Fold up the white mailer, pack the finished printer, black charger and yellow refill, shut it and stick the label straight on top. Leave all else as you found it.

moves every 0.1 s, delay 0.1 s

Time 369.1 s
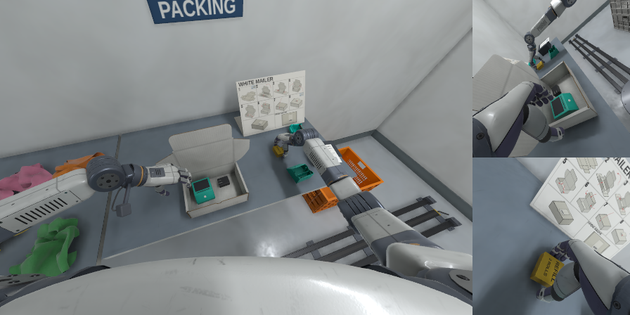C553 R560666389500600500468500595074t515503624i521591625m504593625r487592621l472601604e590613287 L448631313504599510410508458062t515492624i521414625m504414625r487414621l473411609e364575244 E500553

Rt500505500i500495500m500495500r500495500l500496502
Rt500505500i500495500m500495500r500495500l500495502
Rt500505500i500495500m500495500r500495500
Rt500505500i500495500m500495500r500495500l500497501
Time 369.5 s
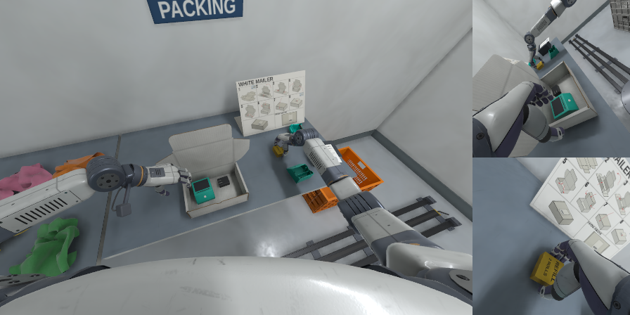C553 R560666389500600500468500595061t515509624i521584625m504586625r487585621l472594607e590613287 L448631313504599510410508458062t515492624i521414625m504414625r487414621l473411609e364575244 E500553

Rt500504500i500495500m500495500r500495500l500493502
Rt500499500i500501500m500495500r500495500l500490502
Ri500501500m500495500r500501500
Rt499505500i500498500m500500499r501500500l500491500
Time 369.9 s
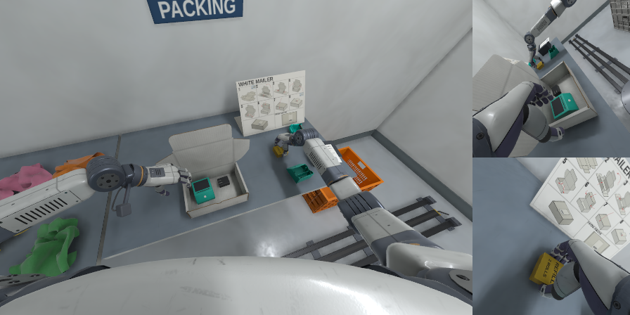C553 R560666389500600500468500595059t516508624i521583625m504581626r487581622l472584609e590613287 L448631313504599510410508458062t515492624i521414625m504414625r487414621l473411609e364575244 E500553

Rt500513500i500494500m500500499r500499500
Rt500519498i500491499m500498499
hold
Ri500490499m500494500r500497500l500499500
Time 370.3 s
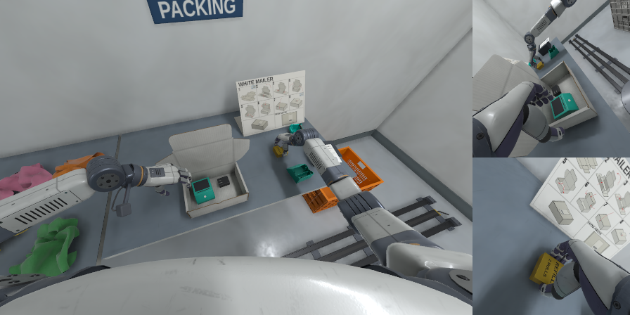C553 R560666389500600500468500595055t516512624i521582625m504583625r487583622l472579609e590613287 L448631313504599510410508458062t515492624i521414625m504414625r487414621l473411609e364575244 E500553

hold
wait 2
R499499500
hold
hold
